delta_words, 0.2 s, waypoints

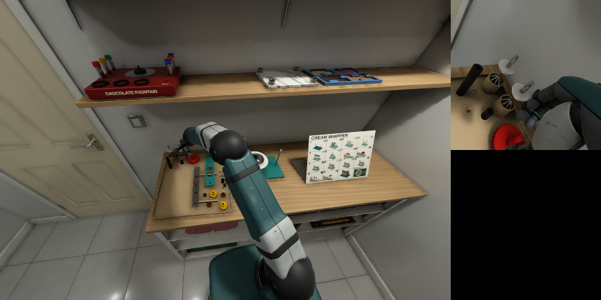R -233 648 650, 0 100 1, -54 0 84, 34, tips 15 22 125, 24 71 126, 6 71 125. Base. Head -7 44. Camera 800, 0 69 72, 100 0 0

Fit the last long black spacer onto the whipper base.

R left 125 down 15 away 5 ccw 7 open 1t501500500i500500500m500500500 B500500501
